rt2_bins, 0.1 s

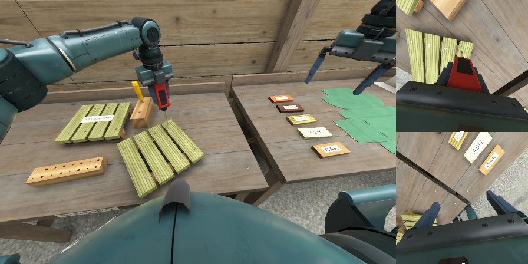R 420 -444 317, 1 1 -100, -64 -77 -1, 110. L 572 78 216, 3 1 -100, 48 -88 1, 42. Base. Camera 107 -10 504, 67 -8 -73, -12 -99 0

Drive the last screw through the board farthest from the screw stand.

0 128 128 128 128 128 128 0 128 128 128 128 128 128 181 128 128 128
